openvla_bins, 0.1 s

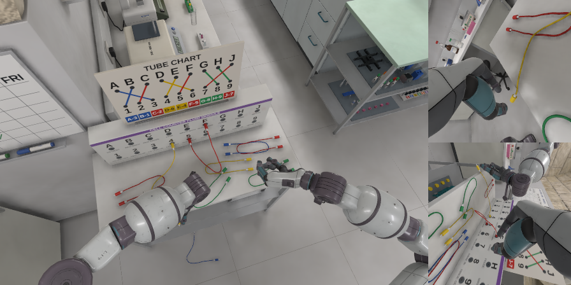R 198 77 976, -29 -52 81, -95 25 -18, 8, tips 22 38 153, 24 78 155, 9 54 93. L -159 334 1050, 11 72 69, 97 -22 8, 17, tips 21 -32 153, 23 -85 155, 8 -54 93. Base. Camera 2002, 0 -44 -90

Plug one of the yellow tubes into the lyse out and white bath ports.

128 128 128 128 128 128 17 128 128 128 128 128 128 128 128 128 128 127 137 128 128 128 37 128 128 128 128 128 128 128 128 128 128 128 128
